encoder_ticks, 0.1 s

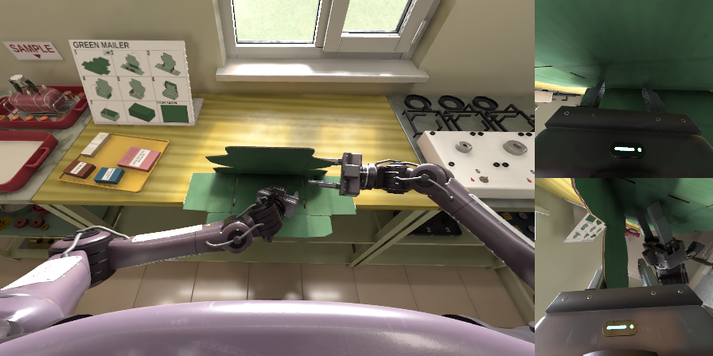R joints 17 56 -31 96 -42 38 9, 490 -131 984, 22 96 -15, -90 14 -41, 50. L joints 36 27 -84 105 18 -59 53, 491 -55 878, 74 -28 -61, 36 93 0, 68. Torso joints 767. Base. Head 0 54. Camera 123 -1 1468, 58 0 -81, 0 -100 0
2241,2683,1696,3143,1569,2481,2149,50,2460,2359,1089,3244,2258,1381,2648,68,767,0,0,2048,2048,2668

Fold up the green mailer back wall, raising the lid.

2302,2670,1688,3075,1501,2532,2216,50,2443,2356,1105,3226,2223,1383,2660,68,766,0,0,2048,2049,2668
